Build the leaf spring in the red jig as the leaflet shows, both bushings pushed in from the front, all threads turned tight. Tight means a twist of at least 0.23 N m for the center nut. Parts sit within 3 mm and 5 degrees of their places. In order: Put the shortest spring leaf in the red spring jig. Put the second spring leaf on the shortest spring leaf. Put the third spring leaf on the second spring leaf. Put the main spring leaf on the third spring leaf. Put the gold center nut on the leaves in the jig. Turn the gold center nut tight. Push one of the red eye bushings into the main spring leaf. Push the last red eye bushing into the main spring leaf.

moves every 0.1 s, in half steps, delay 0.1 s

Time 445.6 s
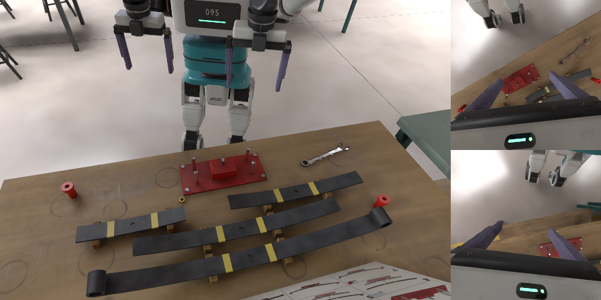C549 R444626444500600500599500487128e386570490 L525618411500600500599500488128e579562462

hold
B504500502
B514500507
B527500515
B539501522
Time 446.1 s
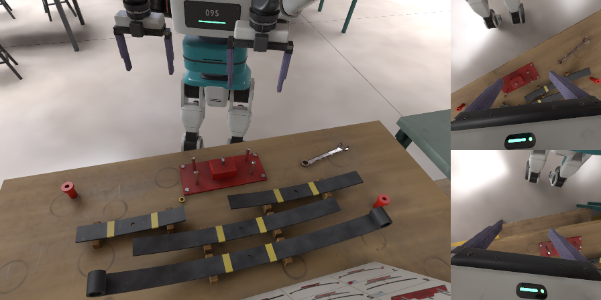C549 R445626440500600499599500488128e386570487 L526617408500600500599500489128e580562460

B549501527
L503502498 B556502530
B560502533
B560502533
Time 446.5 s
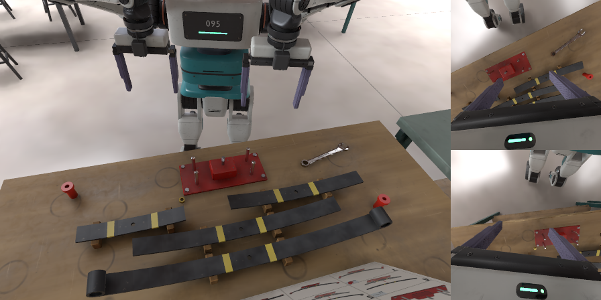C549 R452626413500600499600500497128e389570458 L536617388500600500600500498128e584562446

R502500499 B558501532
B552501529
B544501524
L499498503 B533501518
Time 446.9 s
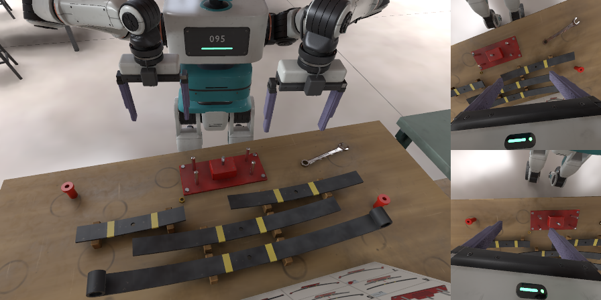C549 R463626384500600500600500507128e396570421 L548618367500600500600500507128e591562430

L498498504 B521501512
R498498504 B508500506
B500500509
B498500521
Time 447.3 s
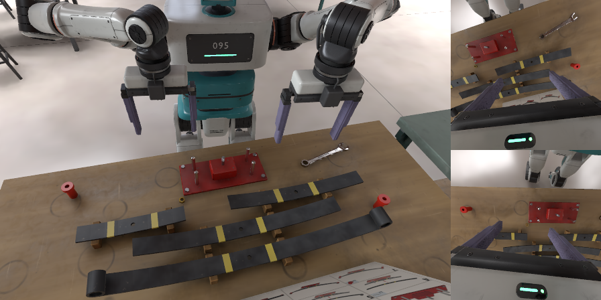C549 R467626375500600500600500510128e400570407 L553618362500600500599500511128e594562423

R503500501 B499500537
L505502497 B501500550
L504500500 B501500560
B501500566
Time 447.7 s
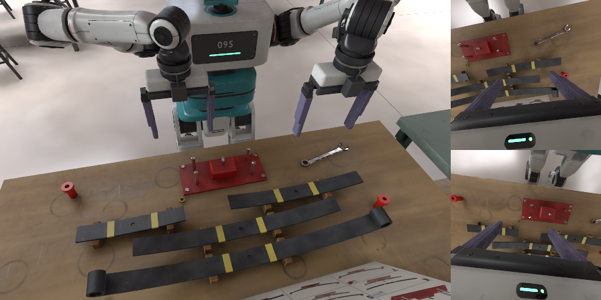C549 R481626373500600500597500522128e408571398 L568618370500600500597500523128e600562434

R501498502 B500500569
B500500569
B500500564
R500500500 B500500555
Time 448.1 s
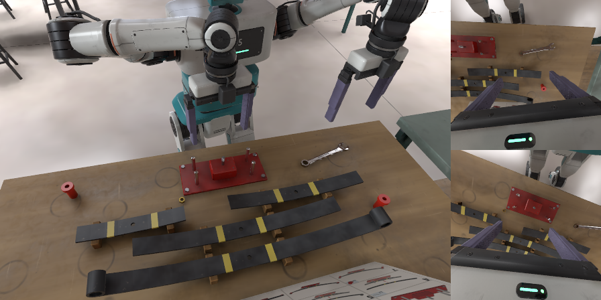C549 R504626372500600500591500542128e428570381 L590617388500600500590500543128e608562457

B500500544
B500500531
B500500516
R497500499 L498500497
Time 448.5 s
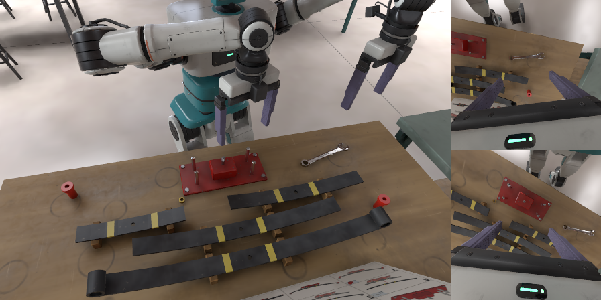C549 R518626373500600500585500553128e443570372 L601618400500600500584500554128e610562473

hold
R497500499
hold
hold
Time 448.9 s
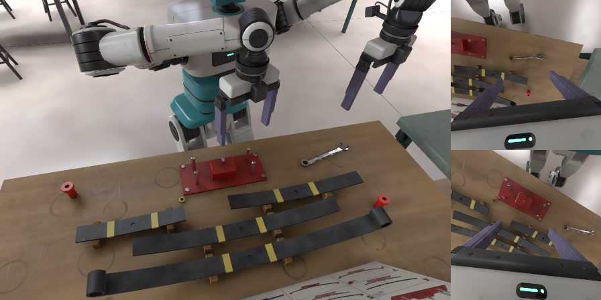C549 R517626373500600500585500553128e443571372 L600617399500600500584500554128e610562473

hold
R496502498500502500460
R479510489500514500460
R461520479500528500460
R440530469500544500460
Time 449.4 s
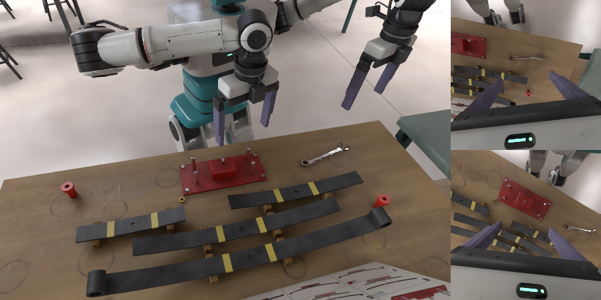C549 R515627372500600500587500549121e441571371 L601618399500600500584500554128e610562473

R425538459500554500466
R419540456500558500500e423530513
R417540458501560502500
R420540458500560500500
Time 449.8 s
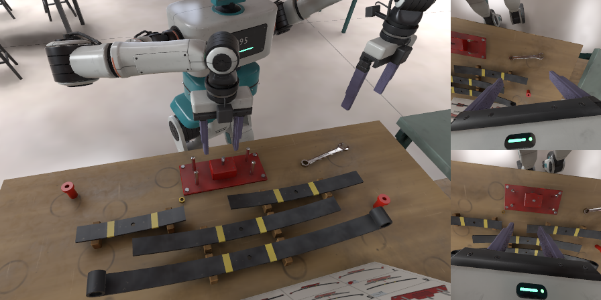C549 R500635364501600500599499513066e426578373 L601617399500600500584500554128e610562473

R419542456500558500500
R417540458501558502500
R417540458499560503500
R419540456499560503500
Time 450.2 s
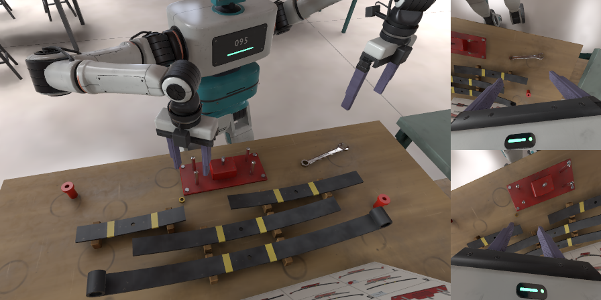C549 R482644355501600501594499467066e410588377 L601617399500600500584500554128e610562473

R419542456498560501500
R419542456498558501500
R419540456500560500500
R425538459501568502500
